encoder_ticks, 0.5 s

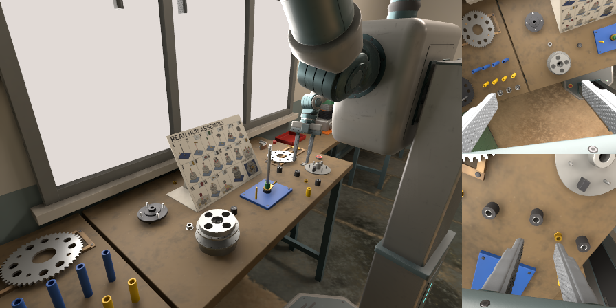R joints 87 48 -123 128 -104 48 -34, 398 -168 93, -12 29 -95, -91 -41 -1, 46. L joints 15 134 6 103 138 -100 14, 353 490 649, 0 0 -100, 0 -100 0, 128. Torso joints 865. Base. Camera -228 752 579, 71 -58 -40, -63 -78 1
3041,2592,649,3503,863,2598,1660,46,2216,3570,2120,3218,3614,911,2205,128,865,0,0,2048

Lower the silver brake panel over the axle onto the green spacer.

3057,2806,636,3462,973,2633,1356,46,2213,3571,2121,3215,3614,911,2204,128,864,0,0,2048
